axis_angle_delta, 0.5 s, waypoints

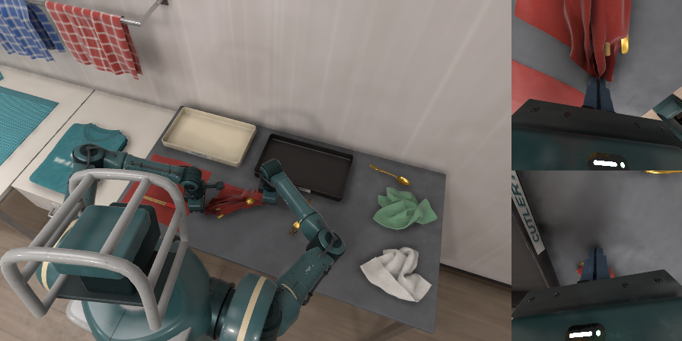R 514 -111 14, 1 0 -100, -98 -18 -1, 2. L 403 121 14, 0 0 -100, -95 -31 0, 3. Base. Camera -62 -287 1122, 52 21 -83, 34 -94 -3

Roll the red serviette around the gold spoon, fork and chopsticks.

right position: 0.3 -0.4 0.6; rotation: -0.08 0.06 0.99 4.5; gripper: 0.0
left position: -0.2 0.3 0.8; rotation: 0.08 0.01 1.00 2.4; gripper: 0.6
base: 0.0 0.0 0.0
